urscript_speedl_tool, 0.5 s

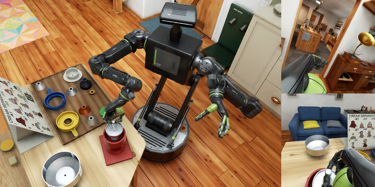R -100 977 629, 3 84 -54, -99 -3 -10, 4, tips 18 33 106, 18 59 108, 7 45 63, -10 42 56, -22 41 51. L 313 824 529, -63 41 -66, -64 20 74, 96, tips 15 12 123, 21 -106 124, 4 -106 125, -13 -107 122, -28 -104 102. Base. Camera 1965, 3 76 65, 100 -3 0

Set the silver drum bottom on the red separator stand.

speedl(in_tool([-0.022, 0.000, 0.068, 0.00, 0.00, 0.00]), a=5) # right
rq_move(255) # right
set_thumb([0.000, 0.000, 0.000]) # right
set_index([0.000, 0.000, 0.000]) # right
set_middle([0.000, 0.000, 0.000]) # right
set_ring([0.000, 0.000, 0.000]) # right
set_little([0.000, 0.000, 0.000]) # right
speedl(in_tool([0.000, 0.001, 0.000, 0.00, 0.00, 0.00]), a=5) # left
rq_move(0) # left
set_thumb([0.000, 0.000, 0.000]) # left
set_index([0.000, 0.000, 0.000]) # left
set_middle([0.000, 0.000, 0.000]) # left
set_ring([0.000, 0.000, 0.000]) # left
set_little([0.000, 0.000, 0.000]) # left
set_base([0.000, 0.000, 0.000])
